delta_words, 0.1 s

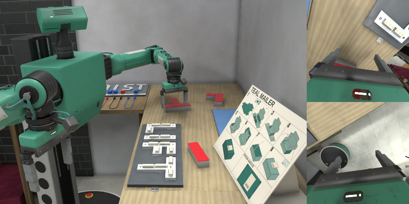R -260 384 603, 0 100 0, -36 0 -93, 110. L 86 523 1409, 0 100 0, -95 0 -30, 110. Base. Camera 606, -1 34 94, 100 4 0

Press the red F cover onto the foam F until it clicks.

R right 0 tipaway 0 L right 26 away 50 ccw 6
